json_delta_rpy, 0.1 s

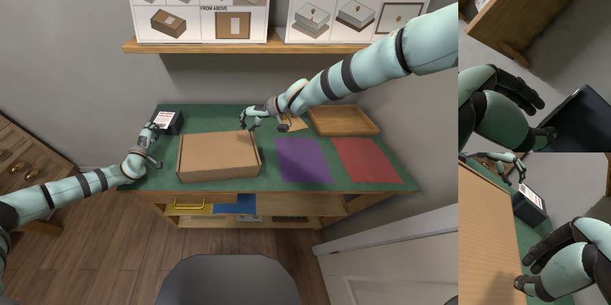R 565 -66 157, 9 18 -98, 46 87 21, 12, tips 13 27 104, 18 52 105, 4 52 105. L 632 309 76, 86 -8 -50, -50 5 -87, 25, tips 13 -22 104, 18 -58 105, 4 -61 105. Base. Head 0 43. Camera 155 1 537, 62 0 -79, 0 -100 0

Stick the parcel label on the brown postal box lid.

{"left": {"position": {"x": 4.6, "y": -0.5, "z": 0.0}, "grip": 0.28, "thumb": {"thumb_x": -0.6, "thumb_y": 3.4, "thumb_z": 0.7}, "index": {"index_x": 0.0, "index_y": -1.8, "index_z": 0.7}, "middle": {"middle_x": 0.0, "middle_y": 1.2, "middle_z": 1.0}}}
